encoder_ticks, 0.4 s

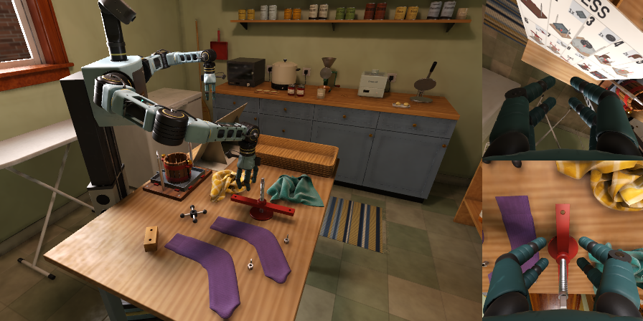R joints 73 45 -92 80 80 -74 -24, 528 -262 135, 0 0 -100, 50 87 0, 46, tips 18 -31 131, 19 31 131, -19 31 131, -19 -31 131. L joints 95 82 -87 114 -86 96 -60, 408 366 328, 0 0 -100, -4 -100 0, 20, tips 18 18 131, 19 -18 131, -19 -18 131, -19 18 131. Torso joints 859. Base. Camera 392 -1175 725, 11 88 -47, 99 -12 0
2878,2563,1003,2955,2962,1203,1775,46,18,-31,131,19,31,131,-19,31,131,-19,-31,131,3125,2985,1054,3350,1066,3142,1365,20,18,18,131,19,-18,131,-19,-18,131,-19,18,131,859,0,0,2048

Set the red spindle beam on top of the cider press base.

2818,2500,998,2830,2951,1268,1721,46,18,-31,131,19,30,131,-19,31,131,-19,-30,131,3125,2985,1054,3350,1066,3142,1365,21,18,18,132,19,-18,131,-19,-18,131,-19,18,131,859,0,0,2048
